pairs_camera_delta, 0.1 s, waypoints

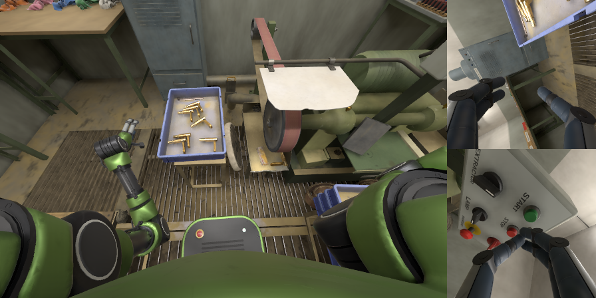R 784 -255 327, 39 -78 48, -65 -61 -45, 0, tips 0 -3 144, 12 6 146, -12 6 146. L -448 -107 745, -6 -67 74, -41 69 59, 51, tips 0 35 145, 12 -34 147, -12 -34 147. Base. Head -4 58. Camera 1284, 0 -53 -85

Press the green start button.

R: position x=-2 y=-20 z=+13 rotation rx=-0.2 ry=-0.2 rz=+0.2 thumb thumb_x=+0 thumb_y=+0 thumb_z=+0 index index_x=+0 index_y=-1 index_z=-1 middle middle_x=+0 middle_y=-1 middle_z=-1 | L: position x=+0 y=+0 z=+0 rotation rx=-0.2 ry=+0.2 rz=+0.1 grip=+1 thumb thumb_x=+0 thumb_y=-1 thumb_z=-1 index index_x=+0 index_y=+0 index_z=-1 middle middle_x=+0 middle_y=+0 middle_z=-1 | base forward=+0 left=+0 turn_left=+0.1 | head pan=-0.9 tilt=-0.3
